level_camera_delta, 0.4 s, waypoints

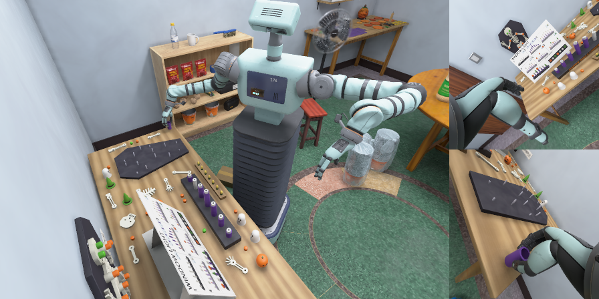R -375 907 1328, 0 100 0, -55 0 -84, 19, tips 13 24 104, 20 55 105, 5 55 105. L 327 584 582, 0 100 0, 80 0 60, 81, tips 13 10 103, 18 -89 104, 3 -90 105. Base. Camera 957, -1 65 76, 100 2 0

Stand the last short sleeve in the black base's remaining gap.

R507451453499498501486t500505499i499496499m500497499 L500500500500500500500 B500500500
